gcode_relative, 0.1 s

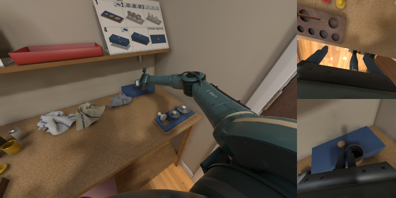R 763 -376 139, 79 -22 -57, -28 -96 -1, 8. L 388 319 258, 0 0 -100, 0 -100 0, 110. Base. Head -32 36. Camera 104 -46 519, 69 -43 -58, -52 -85 0

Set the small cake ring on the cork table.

T1 G91 G1 X-1.4 Y-0.2 Z4.1 A0.0 B0.0 C0.0 S6.0
